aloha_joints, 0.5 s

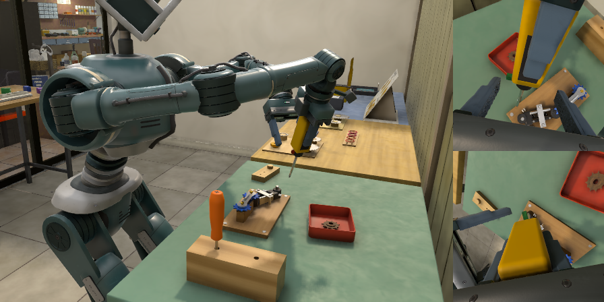R joints 101 -6 -88 48 -60 91 17, 485 120 229, -25 30 -92, 59 -70 -39, 42. L joints 102 65 -96 124 91 -52 11, 453 154 202, 41 -50 -77, -77 -64 1, 80. Torso joints 347. Base. Camera 629 -897 516, -32 89 -32, 94 34 2
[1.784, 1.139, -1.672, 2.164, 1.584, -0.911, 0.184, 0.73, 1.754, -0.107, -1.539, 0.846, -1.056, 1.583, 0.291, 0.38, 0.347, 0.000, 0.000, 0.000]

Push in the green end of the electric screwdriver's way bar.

[1.758, 1.043, -1.736, 2.165, 1.451, -0.843, 0.316, 0.73, 1.752, -0.109, -1.538, 0.840, -1.053, 1.585, 0.289, 0.29, 0.349, 0.000, 0.000, 0.000]
